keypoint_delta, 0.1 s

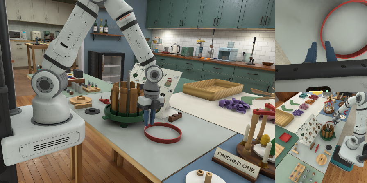R 75 352 772, 0 100 1, 86 0 52, 20. Base. Camera 428, 2 26 96, 100 -7 0

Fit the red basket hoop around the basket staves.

R500508500 B500500500
